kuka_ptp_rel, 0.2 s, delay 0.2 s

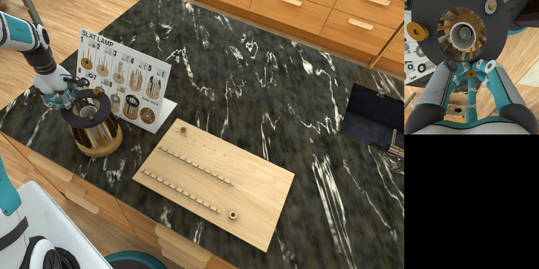R joints -57 38 93 0 49 -97, 373 487 231, -1 -1 -100, -90 44 0, 19, tips 0 -16 146, 15 -4 146, 11 13 147, -11 16 146, -18 -6 147. Torso joints 913. Base. Camera 205 -214 954, 45 32 -83, 66 -75 7

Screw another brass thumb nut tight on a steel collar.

PTP_REL {A1 0.11, A2 0.16, A3 -0.13, A4 0.19, A5 0.15, A6 22.27}
GRIP(4.3)
